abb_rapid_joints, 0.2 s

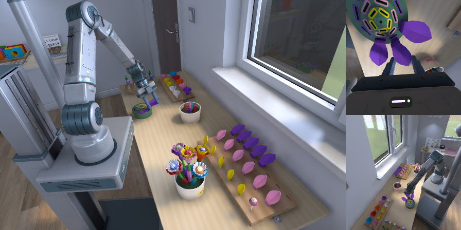R joints -91 39 -21 117 -15 33 139, 256 391 63, 32 -18 -93, 76 63 14, 45. Torso joints 519. Base. Camera 410 -601 704, -4 81 -59, 100 -1 -9
MoveAbsJ [-91.0,38.5,-21.0,116.6,-15.1,32.8,138.8], vmax, fine, tool0;
g_MoveTo 44.5;
Set_torso [519.1];
Set_base [0.0,0.0,0.0];

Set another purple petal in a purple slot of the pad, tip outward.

MoveAbsJ [-91.2,39.0,-20.9,116.5,-14.9,32.4,139.0], vmax, fine, tool0;
g_MoveTo 44.3;
Set_base [0.1,0.0,0.0];
